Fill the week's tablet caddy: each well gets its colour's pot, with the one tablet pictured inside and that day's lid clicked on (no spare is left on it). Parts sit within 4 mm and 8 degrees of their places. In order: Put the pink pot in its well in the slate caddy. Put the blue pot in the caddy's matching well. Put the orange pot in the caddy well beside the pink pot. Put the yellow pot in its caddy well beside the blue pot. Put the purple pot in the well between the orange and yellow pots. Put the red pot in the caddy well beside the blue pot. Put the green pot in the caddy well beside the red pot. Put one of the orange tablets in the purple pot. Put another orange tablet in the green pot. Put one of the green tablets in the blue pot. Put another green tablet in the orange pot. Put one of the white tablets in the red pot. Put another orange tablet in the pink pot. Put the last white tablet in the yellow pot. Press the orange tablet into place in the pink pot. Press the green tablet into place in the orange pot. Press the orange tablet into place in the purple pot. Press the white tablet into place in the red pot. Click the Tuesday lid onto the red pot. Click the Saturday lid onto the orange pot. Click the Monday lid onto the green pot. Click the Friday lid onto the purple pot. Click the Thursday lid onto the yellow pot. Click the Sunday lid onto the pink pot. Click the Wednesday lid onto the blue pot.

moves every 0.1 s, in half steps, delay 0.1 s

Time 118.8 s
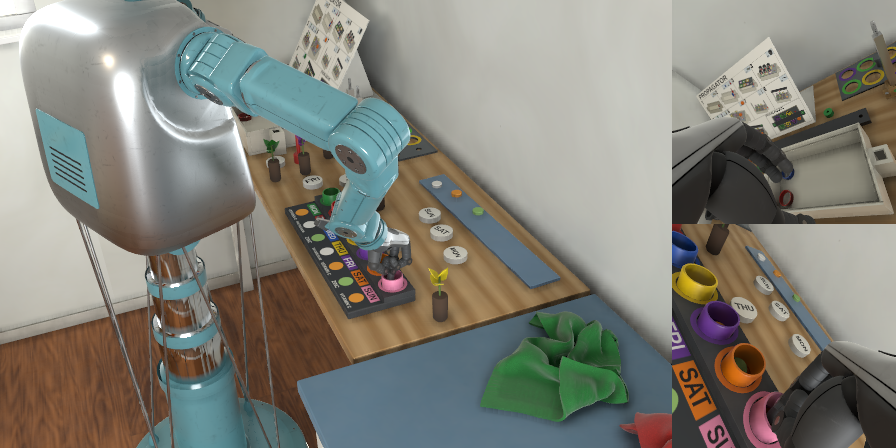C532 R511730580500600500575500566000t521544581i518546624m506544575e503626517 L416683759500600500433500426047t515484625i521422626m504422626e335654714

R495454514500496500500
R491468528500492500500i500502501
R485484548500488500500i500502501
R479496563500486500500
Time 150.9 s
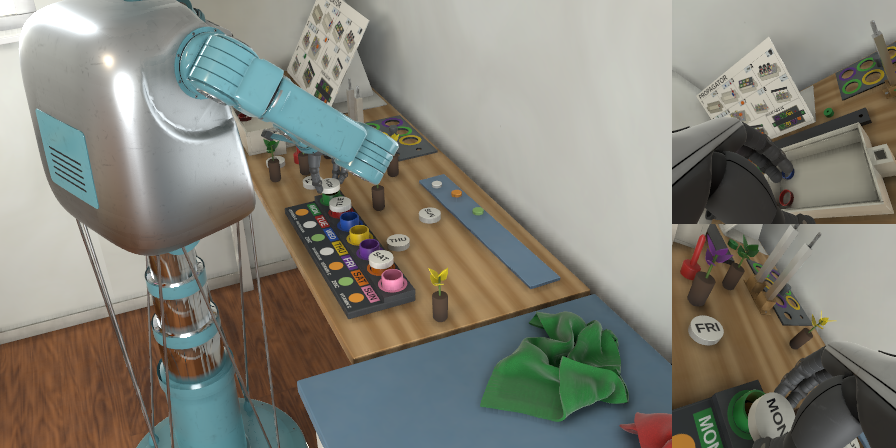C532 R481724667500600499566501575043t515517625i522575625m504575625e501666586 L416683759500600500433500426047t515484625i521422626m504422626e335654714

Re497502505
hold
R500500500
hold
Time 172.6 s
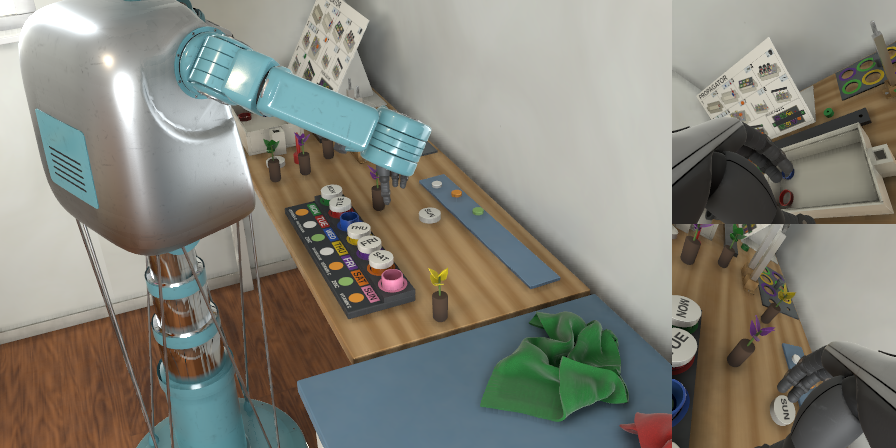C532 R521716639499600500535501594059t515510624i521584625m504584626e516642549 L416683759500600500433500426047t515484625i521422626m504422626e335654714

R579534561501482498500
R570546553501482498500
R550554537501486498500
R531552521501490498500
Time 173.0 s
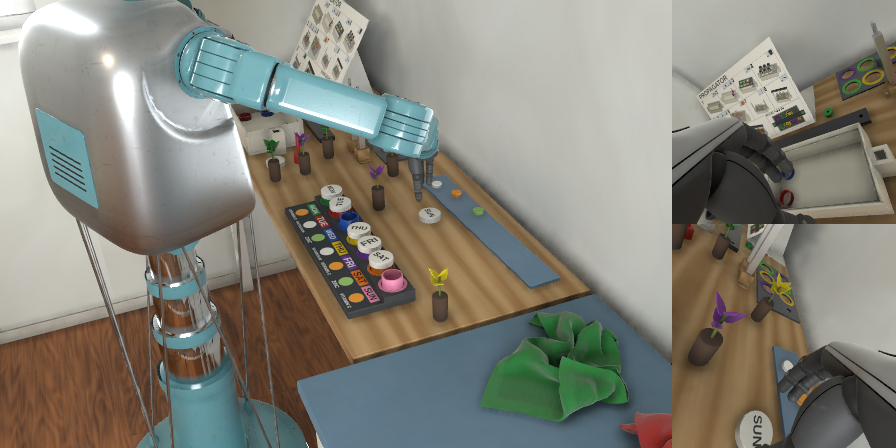C532 R535725651500600500523500597059t515510624i521584625m504584626e517644564 L416683759500600500433500426047t515484625i521422626m504422626e335654714

R513536506
hold
R501502498500498500500
hold
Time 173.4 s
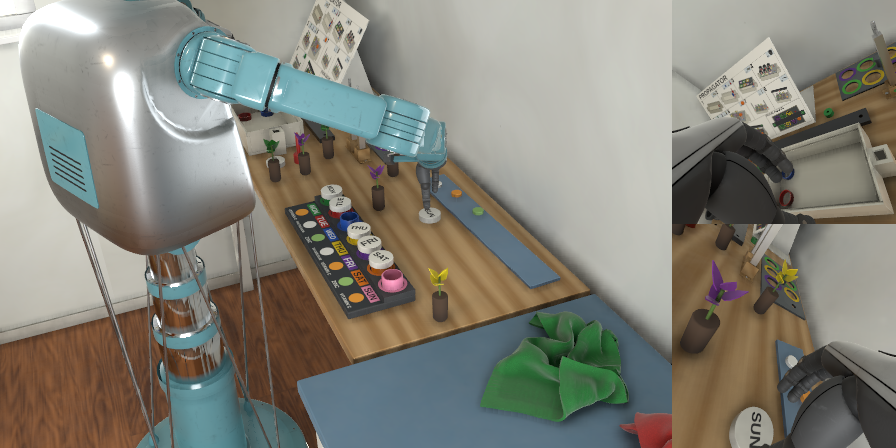C532 R537729652500600500520500598059t515510624i521584625m504584626e517646568 L416683759500600500433500426047t515484625i521422626m504422626e335654714

hold
R500522500
R501542498
R499548497
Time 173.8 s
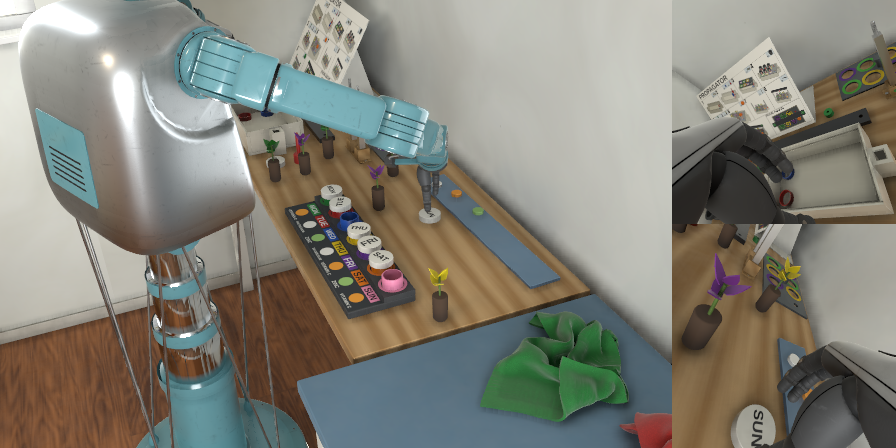C532 R537735652500600500520500598059t515510624i521584625m504584626e516648569 L416683759500600500433500426047t515484625i521422626m504422626e335654714

R500538500t500503500i500497500m500497500
R500526500t500505500i500495500m500495500
R500514500i500495500m500495500
R500506500t500504500i500495500m500495500
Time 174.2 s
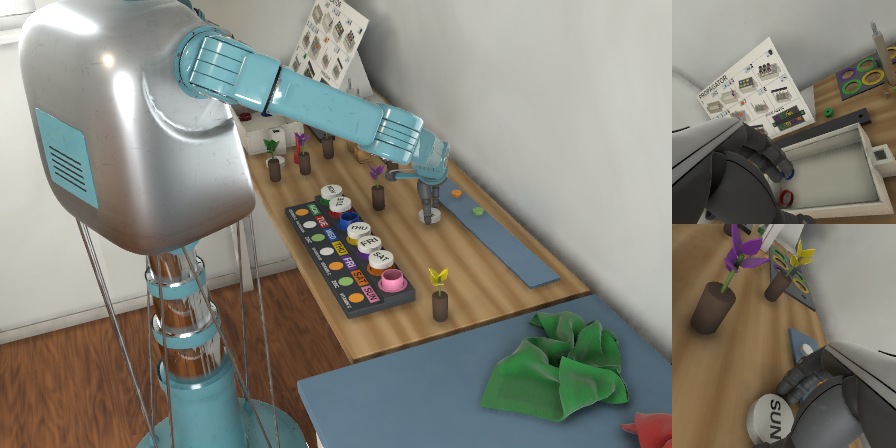C532 R537740652500600500520500598052t515514624i521580625m504580626e514652572 L416683759500600500433500426047t515484625i521422626m504422626e335654714

R500502500t500504500i500495500m500495500
Rt500504500i500495500m500495500
Rt500504500i500495500m500495500
Rt500500499i500499500m500499500
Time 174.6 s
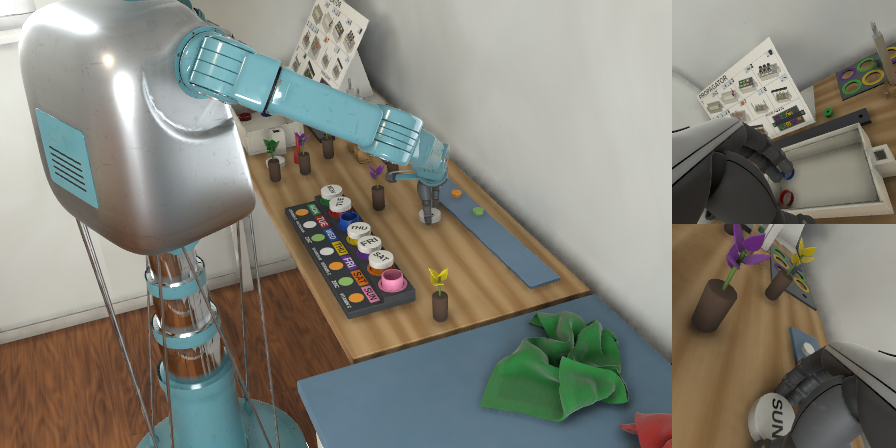C532 R537740652500600500520500598045t515515625i521576626m504576626e514652572 L416683759500600500433500426047t515484625i521422626m504422626e335654714

R500496500t501506499i500497499m500499499
R499476497500502500500t501511499i500494499m500498499
R497454491500506500500t501514499i500492499m500496499
R490440472500510500500t501513498
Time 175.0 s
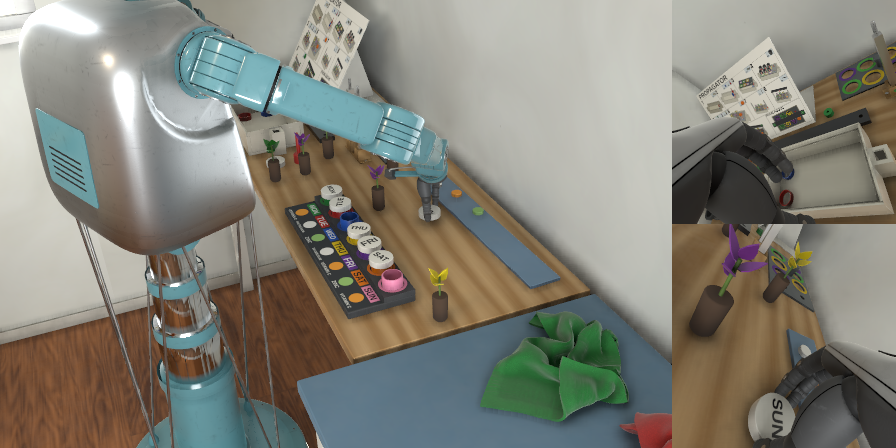C532 R537735651500600500522500598044t515517624i521576625m504575625e515649568 L416683759500600500433500426047t515484625i521422626m504422626e335654714

R484436453500514500500t500514498i499490499m500494499
R476444433500518500500
R470456416500518500500
R467466410499518502500
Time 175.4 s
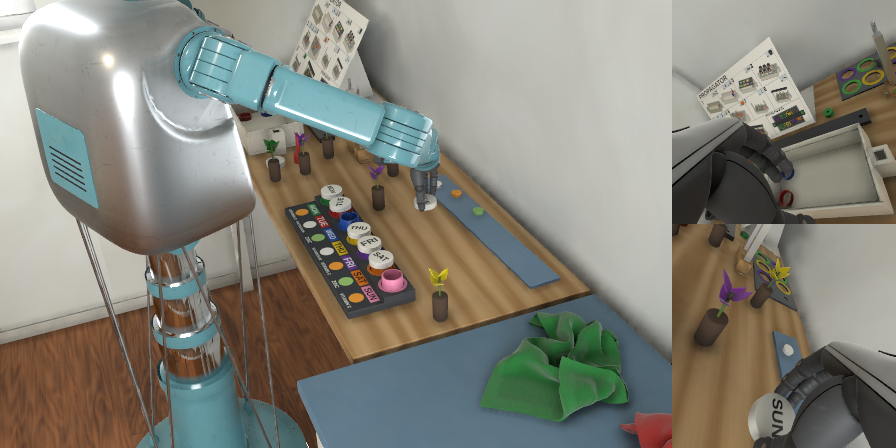C532 R532723637501600500533500594043t515517624i521575626m503575625e515643550 L416683759500600500433500426047t515484625i521422626m504422626e335654714

R465474406499518502500
R465482406500518500500
R465488406500518500500
R464494403499518502500
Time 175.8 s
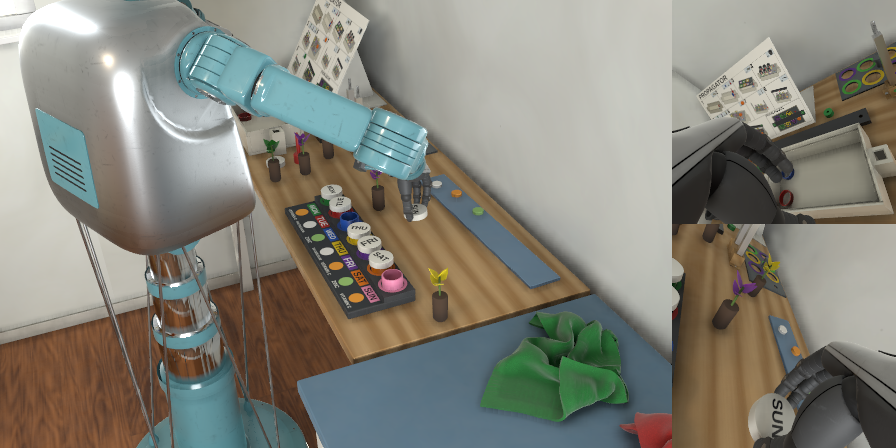C532 R525718617501600500546499589043t515517624i521575626m503575625e510636531 L416683759500600500433500426047t515484625i521422626m504422626e335654714

R464498403499518502500
R464502403502518501500
R464506403502518501500
R465514406499518502500
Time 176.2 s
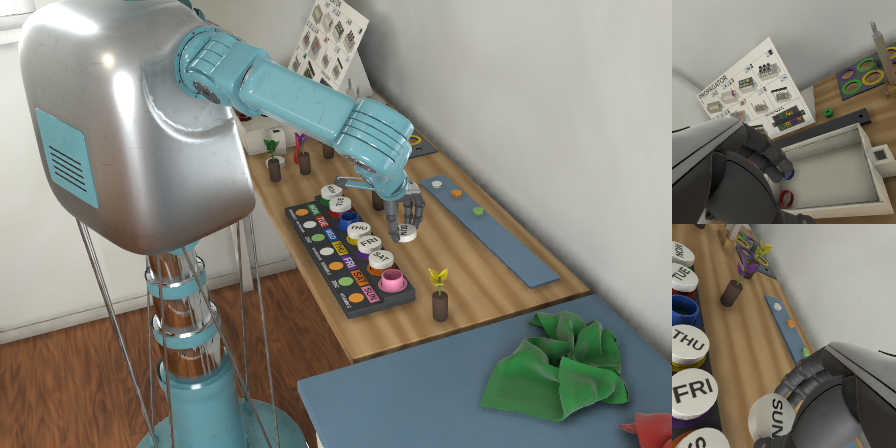C532 R517719596500600501557499582043t515517624i521575626m503575625e504625518 L416683759500600500433500426047t515484625i521422626m504422626e335654714

R468522413499518502500
R476530433500514500500
R484532455500510500500
R493522478
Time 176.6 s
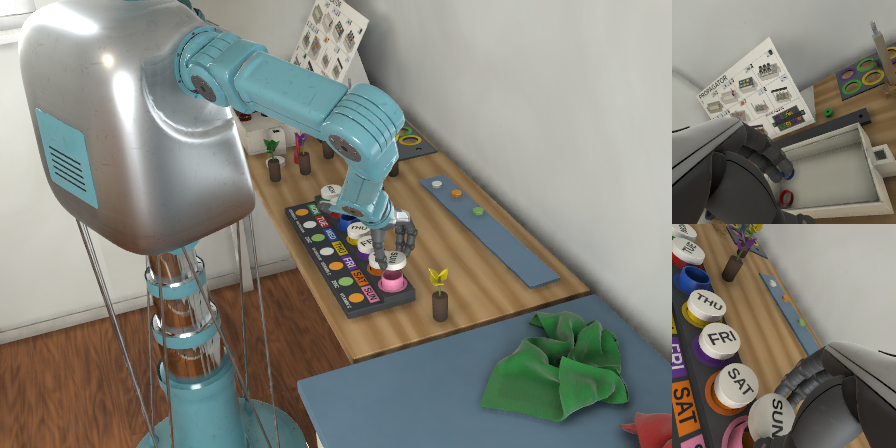C532 R512724581500600500565500576043t515517624i521575626m503575625e501621515 L416683759500600500433500426047t515484625i521422626m504422626e335654714

hold
R500502500
hold
hold
R500504500
